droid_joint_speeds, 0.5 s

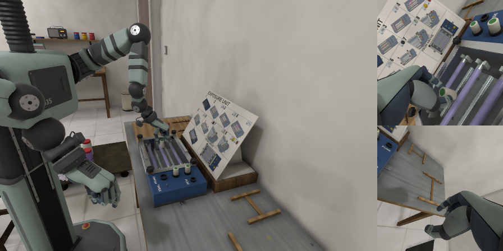R joints 134 55 38 135 51 27 -22, 439 -246 1012, 0 0 -100, 100 0 0, 23, tips 13 15 105, 13 64 106, 6 37 63, -8 34 55. L joints 123 13 21 129 40 36 27, 436 215 925, -1 -1 -100, -94 -33 2, 8, tips 13 -24 104, 13 -52 105, 6 -37 52, -8 -36 47. Torso joints 808. Base. Camera 684 -552 1376, -15 90 -42, 98 18 4

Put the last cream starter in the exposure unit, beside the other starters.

[0.00, 0.00, 0.00, 0.00, 0.00, 0.00, 0.00, 0.71, 0.000, 0.000, 0.000, 0.000, 0.000, 0.000, 0.000, 0.000, 0.000, 0.000, 0.000, 0.000, -0.12, -0.55, 0.40, -0.49, 0.22, -0.46, 0.27, 1.00, 0.000, 0.000, 0.000, 0.000, 0.000, 0.000, 0.000, 0.000, 0.000, 0.000, 0.000, 0.000, 0.000, 0.000, 0.000, 0.000]
